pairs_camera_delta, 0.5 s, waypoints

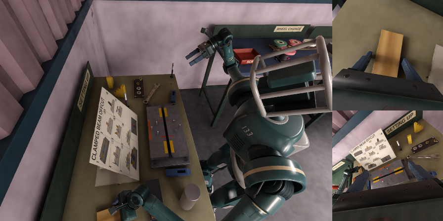R 126 -271 900, -82 51 26, -6 -53 85, 110. L -223 464 750, -60 65 47, -31 -73 61, 84. Base. Camera 896, 5 -66 -75

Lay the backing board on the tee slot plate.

L: rotation rx=-0.2 ry=+0.0 rz=+0.1 grip=-55 | base forward=+0 left=+0 turn_left=+0.0
